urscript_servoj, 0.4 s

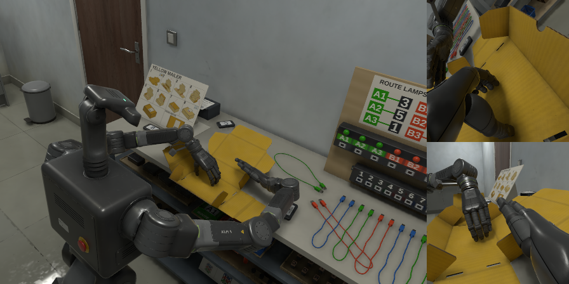R joints 65 25 -48 43 128 -81 -48, 569 -115 913, -39 66 -64, 53 73 43, 30, tips 57 103 75, 27 144 97, 4 154 102, -17 142 101, -40 122 87. L joints 68 26 -63 81 86 -67 -51, 540 39 867, 17 -2 -98, 2 100 -2, 80, tips 14 2 124, 21 -93 125, 4 -93 125, -13 -94 122, -27 -92 108. Torso joints 262. Base. Camera -365 -675 1805, 67 51 -54, 64 -77 7
servoj([1.1322, 0.4409, -0.8403, 0.7449, 2.2282, -1.4190, -0.8390]) # right
rq_move(175) # right
set_thumb([0.057, 0.103, 0.075]) # right
set_index([0.027, 0.144, 0.097]) # right
set_middle([0.004, 0.154, 0.102]) # right
set_ring([-0.017, 0.142, 0.101]) # right
set_little([-0.040, 0.122, 0.087]) # right
servoj([1.1875, 0.4624, -1.1001, 1.4096, 1.5011, -1.1642, -0.8826]) # left
rq_move(43) # left
set_thumb([0.014, 0.002, 0.124]) # left
set_index([0.021, -0.093, 0.125]) # left
set_middle([0.004, -0.093, 0.125]) # left
set_ring([-0.013, -0.094, 0.122]) # left
set_little([-0.027, -0.092, 0.108]) # left
set_torso([0.262])
set_base([0.000, 0.000, 0.0000])

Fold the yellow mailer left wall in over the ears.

servoj([1.0460, 0.5279, -0.8602, 0.9496, 2.2404, -1.3112, -0.8675]) # right
rq_move(178) # right
set_thumb([0.054, 0.105, 0.075]) # right
set_ring([-0.017, 0.145, 0.097]) # right
set_little([-0.040, 0.124, 0.084]) # right
servoj([1.1625, 0.4660, -1.0977, 1.3952, 1.5101, -1.1460, -0.9072]) # left
rq_move(84) # left
set_thumb([0.017, -0.006, 0.126]) # left
set_index([0.020, -0.090, 0.126]) # left
set_middle([0.004, -0.091, 0.125]) # left
set_ring([-0.013, -0.093, 0.122]) # left
set_little([-0.028, -0.095, 0.107]) # left
set_base([0.000, 0.000, -0.0002])
